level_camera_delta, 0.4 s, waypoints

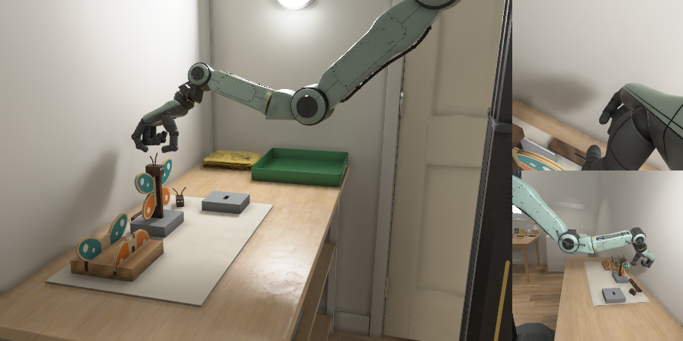R -294 339 1372, -7 95 -30, -97 1 25, 25, tips 22 25 129, 22 87 131, 8 53 89, -13 48 80. Base. Camera 521, 0 27 96, 100 0 0

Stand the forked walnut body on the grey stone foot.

R485528511495503503501t500500500i500500500m500500500r500500500
